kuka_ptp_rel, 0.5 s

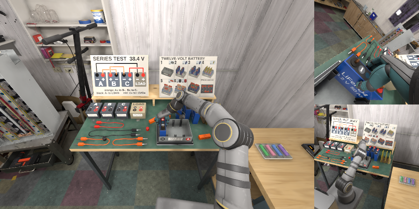R joints 13 52 40 69 6 62 -86, 533 199 101, 0 0 -100, -12 99 0, 34, tips 13 14 105, 17 60 106, 3 60 106. Torso joints 568. Base. Camera 24 169 689, 75 9 -65, 12 -99 0

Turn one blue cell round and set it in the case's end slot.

PTP_REL {A1 -0.18, A2 -2.60, A3 0.61, A4 -2.58, A5 0.48, A6 4.28, A7 2.08}
GRIP(47.8)
SET_thumb({thumb_x -0.3, thumb_y -5.3, thumb_z 0.1})
SET_index({index_x 0.0, index_y 8.5, index_z 0.1})
SET_middle({middle_x -0.1, middle_y 8.4, middle_z 0.1})
